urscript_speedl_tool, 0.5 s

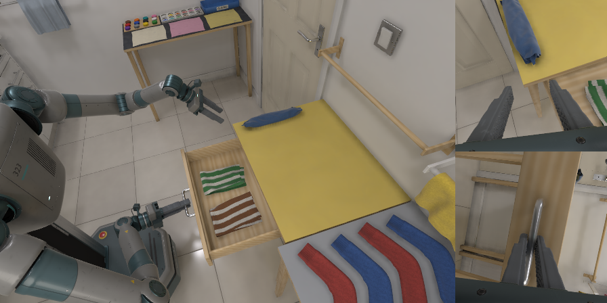R -266 957 510, 85 21 48, 18 -98 10, 14. L -111 793 871, 66 75 6, 8 0 -100, 60. Base. Camera 1641, -7 77 63, 100 9 0

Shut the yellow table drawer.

speedl(in_tool([-0.003, 0.003, 0.014, 0.00, 0.00, 0.01]), a=5) # right
rq_move(238) # right
speedl(in_tool([0.000, 0.000, 0.000, 0.00, 0.00, 0.00]), a=5) # left
rq_move(135) # left
set_base([0.000, 0.000, 0.000])
